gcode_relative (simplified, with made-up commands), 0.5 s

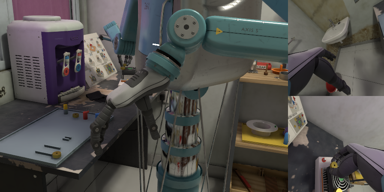R -47 -681 843, 1 0 -100, -92 -38 -1, 17, tips 13 29 124, 24 60 125, 6 62 125. L 350 340 921, 0 0 -100, -100 0 0, 96, tips 15 12 123, 21 -106 124, 4 -106 125. Base. Camera 533 788 1163, -41 -86 -31, -90 43 2

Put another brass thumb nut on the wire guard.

T1 G91 G1 X-2.0 Y-0.1 Z-0.5 A0.0 B0.4 C-57.4 S2.2
